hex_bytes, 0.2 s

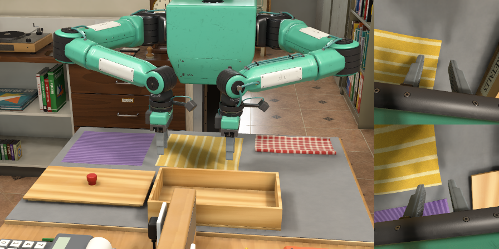R -76 639 1422, 0 100 0, -15 0 -99, 39. L 123 639 1388, 0 100 0, -16 0 -99, 41. Base. Camera 711, 0 37 93, 100 0 0

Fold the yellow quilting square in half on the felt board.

801800866800800800A6580A7F886C800800800A02800800800
